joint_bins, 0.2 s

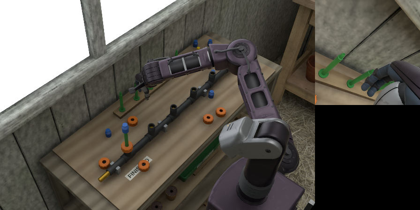R joints 114 40 -121 95 69 -70 82, 584 -210 1018, -4 -8 -100, 92 -39 -1, 34, tips 12 16 104, 20 63 105, 5 62 105, -8 34 55, -18 32 50. Torso joints 661. Base. Camera -64 437 1960, 45 -50 -74, -74 -67 1

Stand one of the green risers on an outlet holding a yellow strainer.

113 109 138 84 137 142 105 109 128 128 128 128 128 128 128 128 128 128 128 128 128 128 128 128 128 128 128
